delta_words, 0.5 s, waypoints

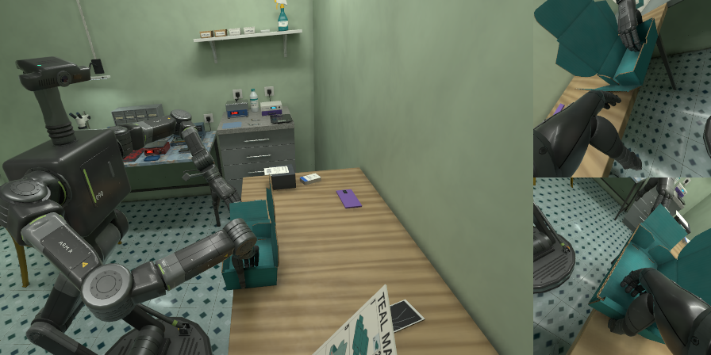R -126 675 711, 1 99 -12, -6 13 99, 64, tips 15 8 124, 21 91 125, 4 84 125, -12 82 122, -27 84 109. L -216 642 1031, 1 100 -2, -75 2 66, 96, tips 15 16 121, 21 -109 123, 4 -112 124, -13 -111 120, -28 -106 101. Base. Camera 1548, -4 44 90, 100 8 0

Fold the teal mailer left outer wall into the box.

R left 2 down 10 near 2 tipnear 2 close 2t500502500i500498500m500500500r500501500l500500500 L right 42 up 29 near 12 tipnear 1 cw 22 tipright 1 close 32t501477504i499514504m500513501r500506502l499502500 B500500500
